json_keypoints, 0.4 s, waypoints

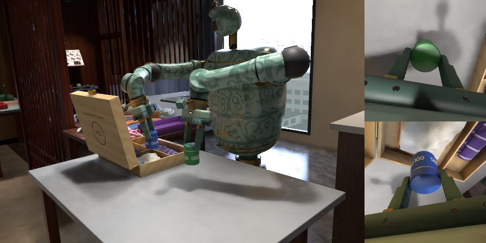R 527 27 143, -21 20 -96, -69 -72 0, 50. L 485 274 148, 23 2 -97, 8 -100 0, 50. Base. Camera 982 1120 437, -47 -86 -21, -87 49 -5
{"right": {"points": [552.3, 2.6, 257.8, 551.5, 52.2, 143.0, 503.2, 1.5, 142.8]}, "left": {"points": [458.0, 272.0, 265.0, 488.0, 239.6, 148.0, 482.3, 309.4, 148.2]}, "base": [0.0, 0.0, 0.000]}

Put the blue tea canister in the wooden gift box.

{"right": {"points": [552.6, 1.3, 258.1, 548.3, 47.5, 143.4, 506.9, 3.9, 143.1]}, "left": {"points": [458.1, 270.8, 265.5, 487.6, 243.6, 148.5, 482.8, 303.4, 148.8]}, "base": [3.1, -12.0, -0.018]}
